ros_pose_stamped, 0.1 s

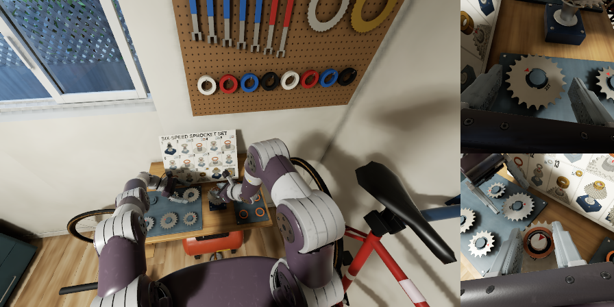R 483 -11 130, 55 56 -62, 71 -70 1, 43. L 547 150 39, -9 -81 -58, -99 12 -1, 94. Base. Camera 24 -11 847, 69 -10 -71, -15 -99 0
right_pose: {position: {x: 0.4832, y: -0.0109, z: 0.1299}, orientation: {x: -0.829, y: -0.349, z: -0.404, w: 0.167}}
right_gripper: {position: 0.0425}
left_pose: {position: {x: 0.5473, y: 0.1495, z: 0.0389}, orientation: {x: 0.589, y: -0.665, z: 0.307, w: 0.341}}
left_gripper: {position: 0.0940}
base: {forward: 0.0000, left: 0.0000, turn_left: 0.000}

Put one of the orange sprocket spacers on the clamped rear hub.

right_pose: {position: {x: 0.4832, y: -0.0112, z: 0.1250}, orientation: {x: -0.829, y: -0.349, z: -0.404, w: 0.166}}
right_gripper: {position: 0.0370}
left_pose: {position: {x: 0.5463, y: 0.1475, z: 0.0356}, orientation: {x: 0.589, y: -0.665, z: 0.307, w: 0.341}}
